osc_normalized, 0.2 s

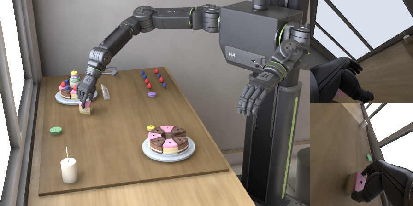R 598 -419 51, 9 -19 -98, 90 43 0, 27, tips 12 11 104, 13 64 105, 5 37 58, -8 34 53, -17 33 47. L 543 330 271, 37 2 -93, -93 -5 -37, 60, tips 13 -3 105, 17 -76 105, 4 -75 105, -10 -76 102, -23 -77 91. Base. Camera 1438 951 803, -60 -68 -43, -74 67 -1

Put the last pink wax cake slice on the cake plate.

[0.001, 0.002, 0.005, 0.000, 0.000, 0.000, 0.70, 0.000, 0.000, 0.000, 0.000, 0.000, 0.000, 0.000, 0.000, -0.014, 0.001, -0.001, -0.009, -0.004, 0.000, -0.010, 0.000, 0.000, 0.000, 0.000, 0.000, 0.000, -0.48, 0.000, 0.000, 0.000, 0.000, 0.000, 0.000, 0.000, 0.000, 0.000, 0.000, 0.000, 0.000, 0.000, 0.000, 0.000, 0.000, 0.000, 0.000]
